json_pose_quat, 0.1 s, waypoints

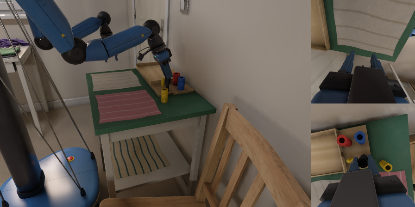R 628 -135 901, 37 -1 -93, 0 -100 1, 28. L 415 223 890, 9 0 -100, -100 3 -9, 50. Base. Camera 258 -992 1251, 30 82 -48, 94 -33 1
{"right": {"position": [0.628, -0.135, 0.901], "rotation": [0.005, 0.982, 0.001, 0.190], "gripper": 0.028}, "left": {"position": [0.415, 0.223, 0.890], "rotation": [0.031, -0.697, 0.715, -0.033], "gripper": 0.050}, "base": [0.000, 0.000, 0.000]}

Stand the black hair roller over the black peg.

{"right": {"position": [0.628, -0.135, 0.871], "rotation": [0.006, 0.982, -0.001, 0.189], "gripper": 0.000}, "left": {"rotation": [0.029, -0.698, 0.714, -0.032]}}
